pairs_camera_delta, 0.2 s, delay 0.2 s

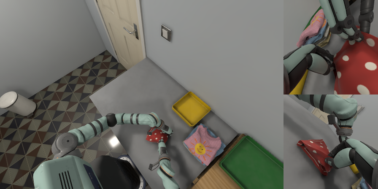R 118 321 871, 2 14 99, 4 -99 14, 0, tips 14 38 102, 14 49 105, 4 45 104. L 179 271 937, 17 49 86, -92 -23 31, 0, tips 14 -37 102, 21 -47 105, 3 -43 103. Base. Camera 983, -11 -47 -88

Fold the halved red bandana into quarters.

R: position x=+0 y=+0 z=+0 thumb thumb_x=+2 thumb_y=+19 thumb_z=-10 index index_x=+3 index_y=-18 index_z=-8 middle middle_x=+0 middle_y=-7 middle_z=-3 | L: position x=-4 y=-12 z=-10 rotation rx=+0.2 ry=-0.6 rz=-1.4 thumb thumb_x=+1 thumb_y=-20 thumb_z=-11 index index_x=-5 index_y=+17 index_z=-8 middle middle_x=+0 middle_y=+4 middle_z=-2
